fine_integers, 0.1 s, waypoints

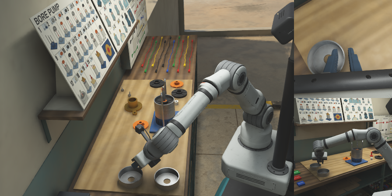R 364 574 63, 63 -11 -77, -17 -99 0, 22. Base. Camera -178 1280 871, 48 -71 -51, -86 -51 -9
36376,57412,6287,28918,-2446,10461,2152,0,0,0

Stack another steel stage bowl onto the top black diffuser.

36371,57355,5891,28920,-2444,10464,2152,-12,1,0
